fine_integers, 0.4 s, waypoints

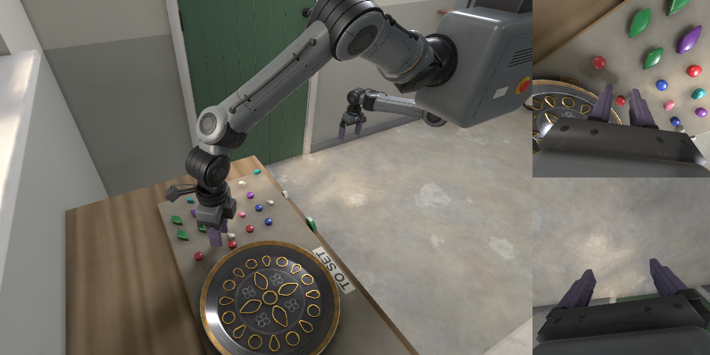R 528 -81 577, 0 0 -100, 0 100 0, 94. L 8 800 834, 0 0 -100, 77 -64 0, 31. Base. Camera -474 922 1410, 68 -36 -64, -47 -88 -1
52835,-8116,57703,-3,31416,-8,9400,831,79974,83439,-28437,-13310,3,3140,0,0,0

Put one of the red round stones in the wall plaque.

52849,-8113,57703,-3,31414,-5,9400,-57,78494,83386,-30841,-5948,-28,3140,6,-6,2
